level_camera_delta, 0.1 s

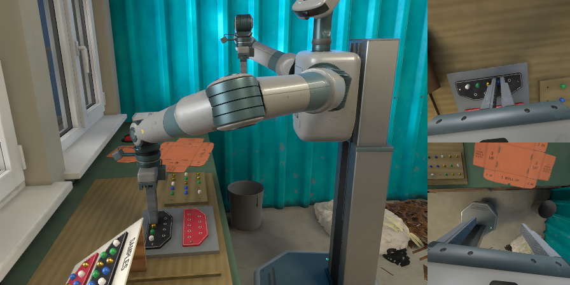R 127 201 1496, 0 100 0, 10 0 99, 128. L -188 494 877, 0 100 0, -7 0 100, 11. Base. Camera 537, -1 29 96, 100 3 0

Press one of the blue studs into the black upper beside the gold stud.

R501500500 L502513499500500500489 B500500500
